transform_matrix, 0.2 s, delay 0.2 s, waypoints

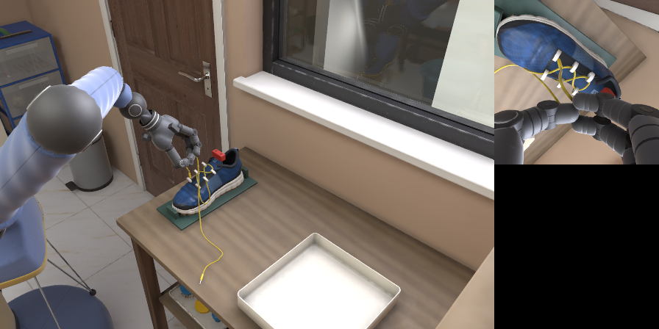R 678 -178 188, 59 -6 -80, 56 75 35, 0, tips 0 -9 157, 15 4 159, -15 5 159. Base. Camera 374 -1256 961, 33 74 -59, 91 -42 -2
matrix: -0.582 0.557 0.592 0.678 0.656 0.752 -0.064 -0.178 -0.481 0.351 -0.803 0.188; gripper: 0.000; thumb: 0.000 -0.009 0.157; index: 0.015 0.004 0.159; middle: -0.015 0.005 0.159
base: 0.000 0.000 0.000

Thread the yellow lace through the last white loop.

matrix: -0.586 0.555 0.591 0.689 0.650 0.757 -0.067 -0.173 -0.484 0.345 -0.804 0.194; thumb: 0.000 -0.004 0.154; index: 0.015 0.001 0.157; middle: -0.015 0.001 0.157
